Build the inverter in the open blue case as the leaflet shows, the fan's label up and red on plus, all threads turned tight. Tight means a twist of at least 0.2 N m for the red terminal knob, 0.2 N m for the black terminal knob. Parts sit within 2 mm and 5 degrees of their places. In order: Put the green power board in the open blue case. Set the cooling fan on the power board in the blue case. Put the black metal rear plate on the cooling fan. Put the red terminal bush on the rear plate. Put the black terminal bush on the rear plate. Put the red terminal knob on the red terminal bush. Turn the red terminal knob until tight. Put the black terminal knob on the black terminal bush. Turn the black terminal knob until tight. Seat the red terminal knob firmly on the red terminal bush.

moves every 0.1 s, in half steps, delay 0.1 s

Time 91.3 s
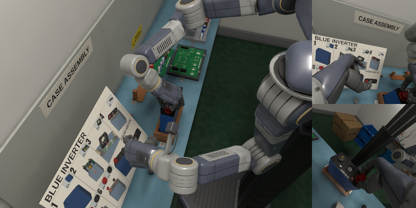C551 R513683397500600500599500486019t515530624i524564625m507564624r490543556l478542551e533626455 L489672357503564576600500496032t515486624i515421626m506456574r490460566l478461560e578672343

R502500504500594500500t502512497i499493498m499496498e544538574
R500502503500604500500t502513497m499495499
R501502501499608501500e568546580
R504500501499608501500t503513497i498493498
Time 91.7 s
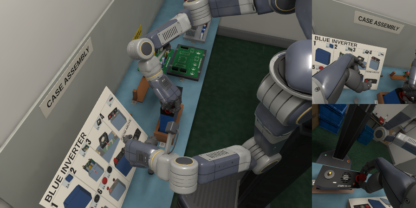C551 R513684397499600501563501422018t514531624i525564625m506564625r490543556l478542551e545635472 L489672357503565576600500496032t515486624i515421626m506456574r490460566l478461560e579672343

R503502503497606500500m500495498
R501502501499606499500e582542549
R501502501500606500500
R504504501501606501500
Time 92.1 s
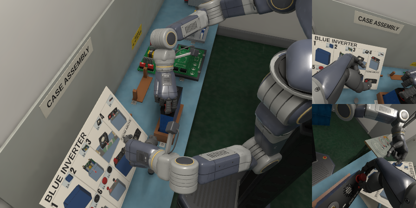C551 R514684397500600500488500401018t514531624i524564625m506564625r490543556l478542551e562644482 L489672357503565576600500496032t515486624i515421626m506456574r490460566l478461560e579672343

R506502500500606500500
R503502500500606500500
R501502499500608500500
R501502499501608501500
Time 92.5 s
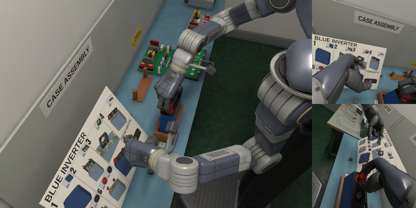C551 R514684397500600499421500439018t514531624i524564625m506564624r490543556l478542551e574657476 L489672357503565576600500496032t515486624i515421626m506456574r490460566l478461560e579672343

R501502499501606501500
R501502499500606500500e485534414
R503502500501608499500
R503502500503608500500
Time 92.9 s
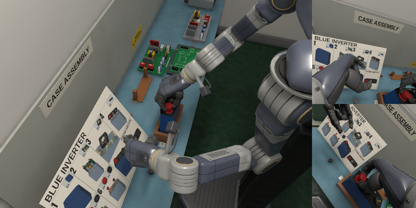C551 R514683397500600498401500514018t514531624i524564625m506564624r490543556l478542551e573665458 L489672357503565576600500496032t515486624i515421626m506456574r490460566l478461560e578672343

R501502499503602500500
R501500499503572500500e469494432
R501498496500540500500e512510438
R501500499500524500500t505513496e544524432
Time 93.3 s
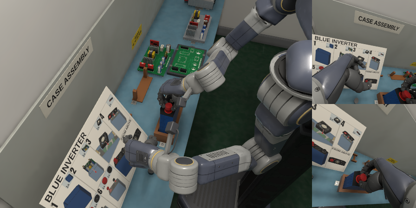C551 R513683397499600499421500562018t514530624i524563625m506564625r490543556l478542551e566664446 L489672357503565576600500496032t515486624i515421626m506456574r490460566l478461560e578672343

R504502501501522499500e550522432
R506502502503522500500e542514438
R504502501503522500500t504511497i499494498m500496498e535508443
R501502501501522499500t503511497e529504446
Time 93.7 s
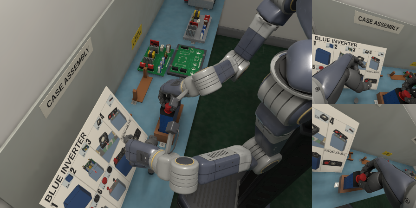C551 R514683397499600500435500576018t515530624i524564625m506563624r490543556l478542551e577669429 L489672357503565576600500496032t515486624i515421626m506456574r490460566l478461560e578672343

R501502501501520499500t502511497m500497499e527498449
R503500503500520500500t502512496i499493498m500496499e523496453
R503500503500524500500t502509498i499495499m500497499e521494449
R500502503500534500500t501502500i500499500m500499500e522486434
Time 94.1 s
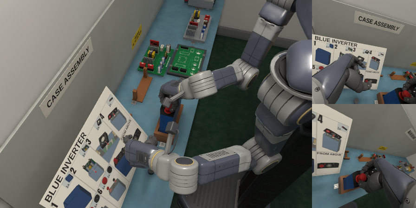C551 R514684397500600500448500585018t515530624i524564625m506563624r490543556l478542551e582668418 L489672357503565576600500496032t515486624i515421626m506456574r490460566l478461560e578672343

R501502501500542500500t500499500i500501500m500501500e518478425
R504502501500534500500t500498500i500503500m500503500e512480441
R504502501500522500500t501497500i500504500m500504500
Rt501495500i500505500m500505500r500499501l500500501e502492483
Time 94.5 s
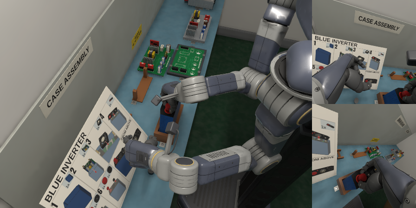C551 R514684397500600500470500595024t515527624i524566625m506566624r490543556l478542551e585664407 L489672357503564576600500496032t515486624i515421626m506456574r490460566l478461560e578672343

Ri500504500r500498503l500498503 L503498503
R501498501500500500500t500497500r500499503l501497504
Rm500502501r500498506l501499503
R501498501500498500500r500499505l500500502
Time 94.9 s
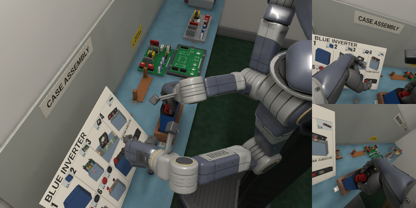C551 R514684397500600500471500596032t515523624i524570625m506570625r490541560l478540554e585664405 L489672357503565576600500496032t515486624i515421626m506456574r490460566l478461560e578672343

R503500500500480500500r500500504l500500502e516506506
R504500501500458500500r500500503
R503498503499430501500l500500502
R503498503499406501500r500500502
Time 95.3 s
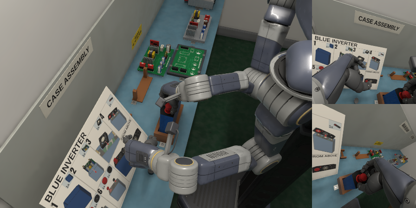C551 R514684397500600500443500582033t515523624i524570625m506571625r490540565l478540557e590667411 L489672357503564576600500496032t515486624i515421626m506456574r490460566l478461560e578672343

R503498503500396500500r500500501l500500502
R503498503501394501500
R503500503500394500500
R503500503500396500500l501500501
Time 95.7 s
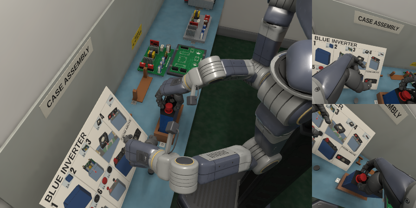C551 R514684397500600500401500517033t515523624i524570625m506571625r490540566l478540558e597672429 L489672357503565576600500496032t515486624i515421626m506456574r490460566l478461560e578672343

R501498501499398501500
R501498501499398501500
R501500501500398500500l500499501
R500500503500396500500
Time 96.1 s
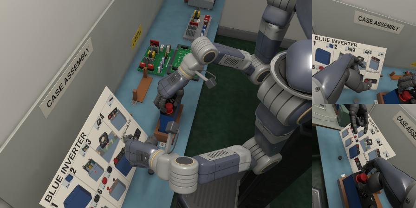C551 R514684397500600501417500444033t515523624i524570625m506571625r490540566l479540559e597672431 L489672357503565576600500496032t515486624i515421626m506456574r490460566l478461560e578672343

R499498501500394500500e435488450
R500498500499394501500
R501498499499392501500
R500498500500394500500
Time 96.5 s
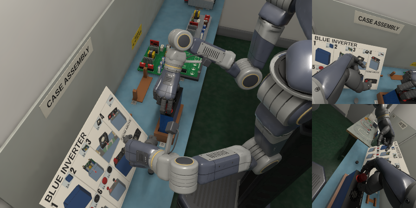C551 R514684397500600500483500402033t515523624i524570625m506571625r490540566l478539560e581669423 L489672357503565576600500496032t515486624i515421626m506456574r490460566l478461560e578672343

R500496500500418500500e429474498
R500496500500446500500e452488535
R503498500500460500500e462494560
R504502501500464500500e464492564
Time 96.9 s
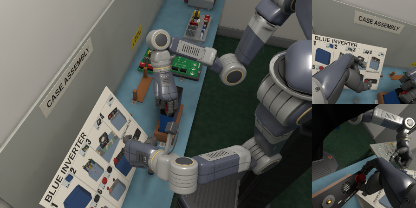C551 R513683397500600500531500405033t515523624i524570625m506571625r490540566l478539560e569665428 L489672357503565576600500496032t515486624i515421626m506456574r490460566l478461560e579672343

R501500501499464501500e464488559
R503500500500462500500e461482553
R501500499500450500500e448468558
R501500499500438500500e437454559
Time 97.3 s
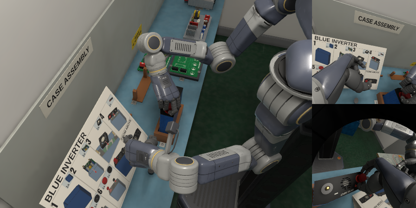C551 R513684397500600500559500419033t515523624i524570625m506571625r490540566l478539560e559661441 L489672357503565576600500496032t515486624i515421626m506456574r490460566l478461560e579672343

R503500500500430500500e429440552
R504500498500416500500e420422541
R503500500500406500500e415404523
R503498500500400500500e418396502
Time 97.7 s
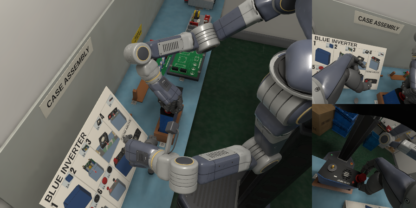C551 R513684397499600500595500468033t515523624i524570625m506571625r490540566l478539560e543644450 L489672357503565576600500496032t515486624i515421626m506456574r490460566l478461560e579672343

R504498498500398500500t500504500i500497500m501496500e431398481
R504500498500414500500t500505500i500495500m501495500e452420473
R503500500500438500500t500505500m500495500e470446473
Rt500505500i500495500m500494500
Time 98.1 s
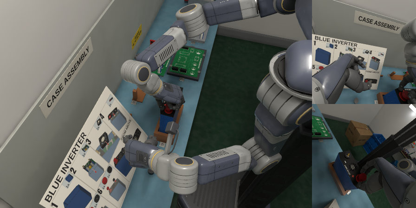C551 R513684397500600500595500530024t515527624i524567625m507566626r490540566l478539560e532627446 L489672357503564576600500496032t515486624i515421626m506456574r490460566l478461560e579672343

R503498503500498500500t500504500i499500500e494486500
R503500503500512500500t500501499i499499499m500499499e496492504
R501500501500516500500t500506498i499497499m500498498r500500499l500500498
R501500501500530500500t501509497i500495499m499496498r500500497l501500497
